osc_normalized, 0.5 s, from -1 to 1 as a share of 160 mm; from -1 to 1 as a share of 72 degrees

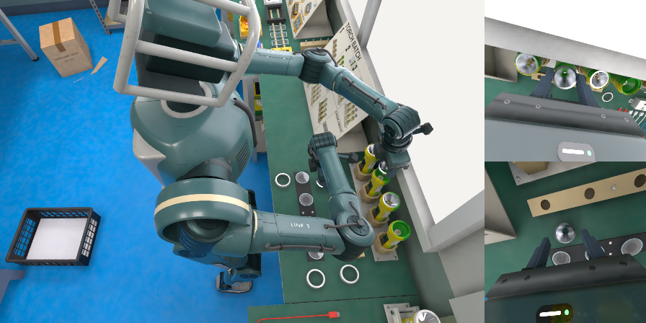R 389 51 60, 16 0 -99, 1 -100 0, 60. L 537 -5 209, 18 0 -98, 0 -100 0, 45. Base. Camera 148 -432 1007, -3 52 -86, 100 -5 -7

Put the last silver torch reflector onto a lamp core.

[0.014, 0.007, -0.102, 0.004, -0.006, 0.000, -0.09, 0.000, 0.000, 0.000, 0.000, 0.000, 0.000, 0.24, 0.000, 0.000, 0.000]
